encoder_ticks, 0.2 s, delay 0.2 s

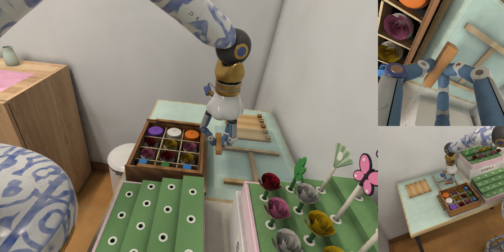R joints -55 48 -27 82 22 53 23, 499 339 882, 5 0 -100, 100 1 5, 10, tips 0 -18 145, 6 9 142, -6 9 142. Torso joints 523. Base. Camera 428 -154 1247, -3 83 -55, 99 9 8
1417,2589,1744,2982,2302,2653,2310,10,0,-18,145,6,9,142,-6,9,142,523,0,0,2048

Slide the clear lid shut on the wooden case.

1275,2444,1727,3210,2267,2570,2397,0,0,4,133,-10,-6,128,10,-6,128,523,0,0,2048
